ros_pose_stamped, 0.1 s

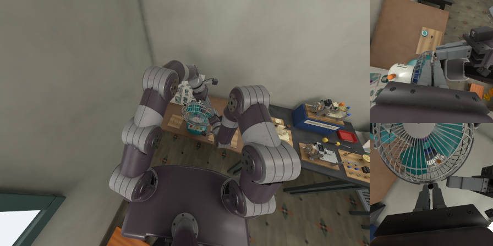R 494 -111 308, 96 12 -24, 8 70 71, 12. L 522 -68 340, -6 -49 -87, -99 15 -1, 8. Base. Camera 10 8 896, 55 7 -84, 12 -99 0
right_pose: {position: {x: 0.4939, y: -0.1107, z: 0.3083}, orientation: {x: 0.265, y: 0.740, z: 0.281, w: 0.550}}
right_gripper: {position: 0.0123}
left_pose: {position: {x: 0.5219, y: -0.0676, z: 0.3398}, orientation: {x: 0.630, y: -0.733, z: 0.170, w: 0.191}}
left_gripper: {position: 0.0084}
base: {forward: 0.0000, left: 0.0000, turn_left: 0.000}

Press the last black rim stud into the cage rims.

right_pose: {position: {x: 0.4950, y: -0.1108, z: 0.3076}, orientation: {x: 0.265, y: 0.741, z: 0.280, w: 0.550}}
right_gripper: {position: 0.0003}
left_pose: {position: {x: 0.5222, y: -0.0676, z: 0.3347}, orientation: {x: 0.631, y: -0.733, z: 0.168, w: 0.191}}
left_gripper: {position: 0.0003}
base: {forward: -0.0001, left: 0.0000, turn_left: 0.000}
